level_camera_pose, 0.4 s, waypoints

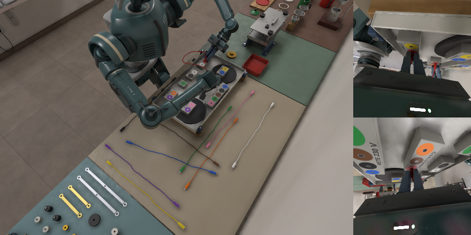R 160 843 741, 10 75 65, -99 1 14, 9. L 171 848 910, -59 67 -45, 61 0 -79, 9. Base. Camera 924, 0 86 52, 100 0 0
R540711435510575565401501514009 L543712477441567455561500421009 B500500500

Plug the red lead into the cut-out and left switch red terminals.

R540711435510575565401500514024 L543712477441567455561500421024
